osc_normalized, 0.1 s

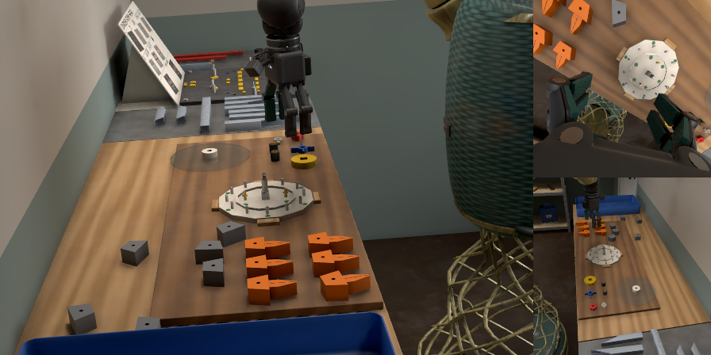R 541 149 211, 0 0 -100, 34 -94 0, 97. Camera 558 1701 704, 2 -93 -36, -100 0 -6

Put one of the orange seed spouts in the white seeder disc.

[-0.046, 0.152, -0.087, -0.001, -0.012, 0.204, -0.73]
